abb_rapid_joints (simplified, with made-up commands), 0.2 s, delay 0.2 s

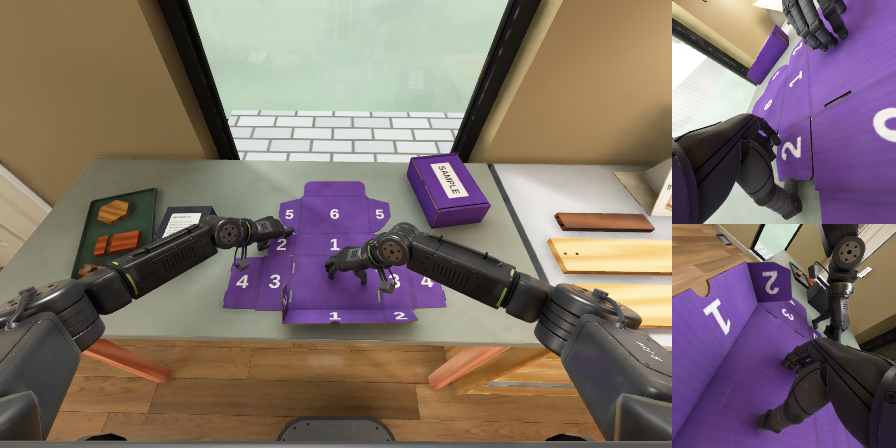R joints 42 31 -72 89 67 -46 -29, 457 -26 874, 1 1 -100, 25 97 1, 68, tips 12 -1 104, 17 77 106, 3 81 105, -10 81 102, -23 81 90. L joints 44 38 -70 73 80 -26 -44, 573 163 862, 25 -1 -97, -50 85 -13, 30, tips 10 -10 91, 13 -67 91, 6 -37 62, -8 -33 55, -18 -33 50. Torso joints 856. Base. Head 0 52. Camera 124 2 1520, 62 0 -79, 0 -100 0
T_ROB_R: MoveAbsJ [41.8,31.1,-71.6,89.0,67.2,-45.8,-29.0], v10, fine, tool0;
T_ROB_R: g_MoveTo 67.7;
T_ROB_R: Set_thumb [12.2,-1.5,104.5];
T_ROB_R: Set_index [17.2,77.1,106.0];
T_ROB_R: Set_middle [3.1,80.6,104.8];
T_ROB_R: Set_ring [-10.4,80.9,102.2];
T_ROB_R: Set_little [-23.3,80.6,89.5];
T_ROB_L: MoveAbsJ [43.9,38.4,-70.4,72.7,79.7,-25.7,-44.3], v10, fine, tool0;
T_ROB_L: g_MoveTo 29.9;
T_ROB_L: Set_thumb [10.5,-9.6,90.7];
T_ROB_L: Set_index [13.1,-67.4,91.2];
T_ROB_L: Set_middle [5.5,-36.8,62.2];
T_ROB_L: Set_ring [-8.4,-33.5,55.4];
T_ROB_L: Set_little [-18.1,-33.2,50.1];
Set_torso [856.2];
Set_base [0.0,0.0,0.0];
Set_head [0.0,52.0];

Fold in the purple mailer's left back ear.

T_ROB_R: MoveAbsJ [41.3,30.5,-72.1,87.6,66.9,-45.5,-29.6], v30, fine, tool0;
T_ROB_R: g_MoveTo 68.9;
T_ROB_R: Set_thumb [12.1,-1.4,104.5];
T_ROB_R: Set_index [17.5,79.6,105.8];
T_ROB_R: Set_middle [3.3,79.8,105.0];
T_ROB_R: Set_ring [-10.4,80.7,102.2];
T_ROB_R: Set_little [-22.8,82.0,89.6];
T_ROB_L: MoveAbsJ [43.9,38.7,-69.7,73.6,81.5,-25.9,-45.1], v20, fine, tool0;
T_ROB_L: g_MoveTo 27.4;
T_ROB_L: Set_thumb [16.0,-12.4,89.9];
T_ROB_L: Set_index [12.9,-67.1,91.3];
T_ROB_L: Set_middle [5.5,-36.8,61.9];
T_ROB_L: Set_little [-17.9,-33.2,50.3];
Set_torso [855.2];
Set_base [0.0,-0.1,0.0];
